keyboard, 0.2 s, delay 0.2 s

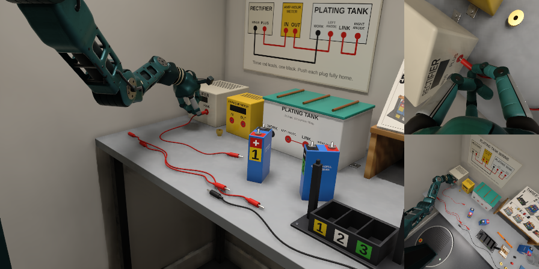R -15 378 1234, 35 88 31, -66 47 -58, 15, tips 0 29 106, 8 5 149, -7 4 149. Base. Camera 437, 0 35 94, 100 0 0

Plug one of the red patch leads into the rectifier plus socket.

> z16 index 2 1 2 middle 0 0 3
